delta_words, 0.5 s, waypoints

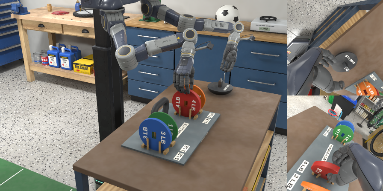R 193 580 1336, 15 98 -9, -49 0 -87, 35, tips 15 21 125, 21 71 126, 4 71 125, -12 72 122, -28 74 109. L 455 603 1720, -50 24 -83, -15 -97 -20, 55, tips 15 -12 125, 21 -82 125, 4 -82 125, -12 -83 122, -28 -85 109. Base. Camera 729, -1 41 91, 100 2 0

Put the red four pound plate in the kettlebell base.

R right 1 down 53 away 1 close 20t500511500i500488500m500490500r500490500l500490500 L right 0t500500500i500500499m500500500r500500500l500500500 B500500500
